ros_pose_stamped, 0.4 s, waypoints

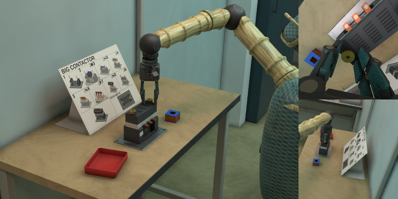R 676 35 151, -1 0 -100, 90 43 -1, 37. Camera -101 1670 937, 39 -83 -40, -90 -44 1
pose: {position: {x: 0.6756, y: 0.0346, z: 0.1509}, orientation: {x: -0.533, y: -0.846, z: 0.002, w: 0.002}}
gripper: {position: 0.0365}

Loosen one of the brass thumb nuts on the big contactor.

pose: {position: {x: 0.6748, y: 0.0347, z: 0.1499}, orientation: {x: -0.846, y: -0.533, z: 0.002, w: 0.004}}
